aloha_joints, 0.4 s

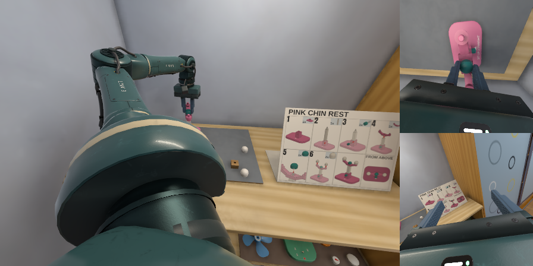R joints 16 40 18 144 -117 65 11, 428 -226 381, 86 51 -7, 51 -86 -3, 110. L joints 40 109 -54 73 -73 82 -158, 248 702 189, 0 1 -100, -80 60 0, 29. Torso joints 342. Base. Head 68 36. Camera 62 81 526, 30 75 -59, 93 -37 0
[0.698, 1.901, -0.945, 1.282, -1.270, 1.436, -2.762, 0.26, 0.276, 0.696, 0.321, 2.510, -2.046, 1.138, 0.195, 1.00, 0.342, 0.000, 0.000, 0.000, 1.193, 0.633]

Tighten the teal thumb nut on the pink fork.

[0.665, 1.908, -0.928, 1.279, -1.254, 1.429, -2.443, 0.40, 0.276, 0.696, 0.321, 2.510, -2.046, 1.138, 0.194, 1.00, 0.342, 0.000, 0.000, 0.000, 1.192, 0.633]
